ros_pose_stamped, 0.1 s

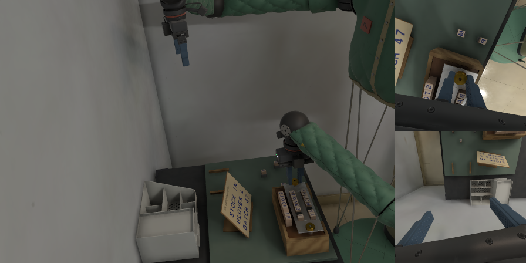R 746 -131 528, 0 0 -100, 0 100 0, 110. L 472 105 119, 0 0 -100, -99 11 0, 22. Camera 904 1076 961, -12 -85 -51, -97 21 -13
right_pose: {position: {x: 0.7457, y: -0.1314, z: 0.5277}, orientation: {x: 0.000, y: -1.000, z: 0.000, w: 0.001}}
right_gripper: {position: 0.1100}
left_pose: {position: {x: 0.4716, y: 0.1048, z: 0.1185}, orientation: {x: -0.665, y: 0.747, z: -0.001, w: 0.003}}
left_gripper: {position: 0.0222}

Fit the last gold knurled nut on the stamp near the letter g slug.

left_pose: {position: {x: 0.4716, y: 0.1049, z: 0.1144}, orientation: {x: -0.665, y: 0.747, z: -0.001, w: 0.003}}
left_gripper: {position: 0.0127}
